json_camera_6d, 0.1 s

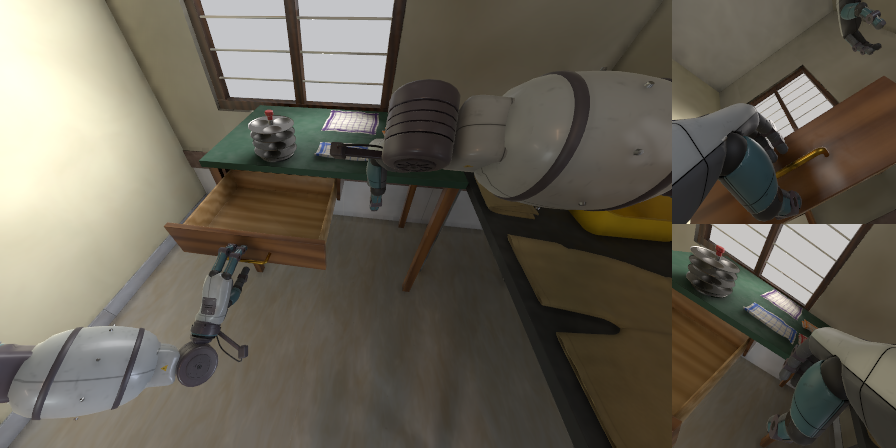R 90 -76 519, -1 59 80, 11 -80 59, 56, tips 21 20 153, 30 96 155, 6 96 155. L -270 109 644, 14 -52 84, -3 85 53, 58, tips 21 -20 153, 30 -101 155, 6 -96 155. Base. Head 7 46. Camera 1238, 0 -70 -72
{"right": {"position": [0.090, -0.076, 0.519], "rotation": [-0.993, -0.099, 0.059, 0.114, -0.799, 0.591], "gripper": 0.056, "thumb": [0.021, 0.020, 0.153], "index": [0.030, 0.096, 0.155], "middle": [0.006, 0.096, 0.155]}, "left": {"position": [-0.270, 0.109, 0.644], "rotation": [0.989, 0.103, -0.106, -0.031, 0.847, 0.531], "gripper": 0.058, "thumb": [0.021, -0.020, 0.153], "index": [0.030, -0.101, 0.155], "middle": [0.006, -0.096, 0.155]}, "base": [0.000, 0.000, 0.000], "head": [0.119, 0.800]}

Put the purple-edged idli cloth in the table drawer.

{"right": {"position": [0.090, -0.075, 0.519], "rotation": [-0.993, -0.099, 0.059, 0.114, -0.799, 0.590], "gripper": 0.056, "thumb": [0.021, 0.020, 0.153], "index": [0.030, 0.096, 0.155], "middle": [0.006, 0.096, 0.155]}, "left": {"position": [-0.274, 0.116, 0.616], "rotation": [0.990, 0.095, -0.102, -0.029, 0.854, 0.519], "gripper": 0.056, "thumb": [0.022, -0.020, 0.153], "index": [0.030, -0.097, 0.154], "middle": [0.006, -0.096, 0.155]}, "base": [0.000, 0.000, 0.000], "head": [0.118, 0.800]}
